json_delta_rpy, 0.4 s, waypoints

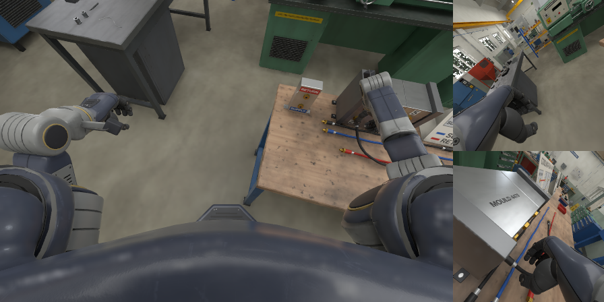R 489 -577 966, 0 0 -100, -17 -99 0, 27, tips 15 26 124, 21 68 125, 4 68 125, -13 68 121, -28 69 109. L 384 297 1152, 20 -1 -98, -98 0 -20, 25, tips 15 -27 124, 21 -67 125, 5 -67 125, -12 -68 121, -27 -70 109. Base. Head 0 66. Camera 92 -1 1576, 41 0 -91, 0 -100 0

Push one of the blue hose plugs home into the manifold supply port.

{"right": {"position": {"x": 3.3, "y": 18.4, "z": 10.8}, "rotation": {"roll": 0.0, "pitch": 0.1, "yaw": 24.3}, "thumb": {"thumb_x": 0.0, "thumb_y": -0.5, "thumb_z": 0.2}, "index": {"index_x": -0.3, "index_y": -0.3, "index_z": -0.1}, "middle": {"middle_x": -0.4, "middle_y": -0.4, "middle_z": 0.0}, "ring": {"ring_x": 0.1, "ring_y": 0.5, "ring_z": -0.2}, "little": {"little_x": 0.0, "little_y": 0.2, "little_z": 0.0}}, "left": {"position": {"x": 1.0, "y": 0.0, "z": -0.4}, "rotation": {"roll": -0.2, "pitch": 0.1, "yaw": 0.3}, "thumb": {"thumb_x": 0.0, "thumb_y": 0.1, "thumb_z": 0.0}, "index": {"index_x": 0.0, "index_y": -0.2, "index_z": 0.0}, "middle": {"middle_x": 0.0, "middle_y": -0.1, "middle_z": 0.0}, "ring": {"ring_x": -0.4, "ring_y": 0.4, "ring_z": 0.1}, "little": {"little_x": 0.2, "little_y": 0.7, "little_z": 0.8}}, "head": {"pan": 0.0, "tilt": -0.1}}
